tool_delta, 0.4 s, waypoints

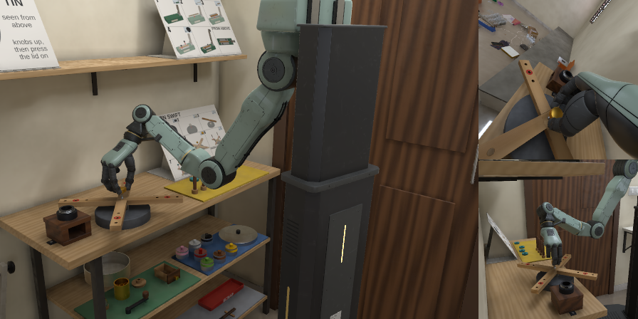R -396 566 1418, 0 100 0, -70 0 -71, 22, tips 20 29 149, 31 69 150, 7 71 150, -13 51 68. Base. Camera 1504, 1 30 95, 100 -2 0

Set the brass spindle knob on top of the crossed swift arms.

R500499507500500500485t501521495i498489496m500490496r500499500 B500500500
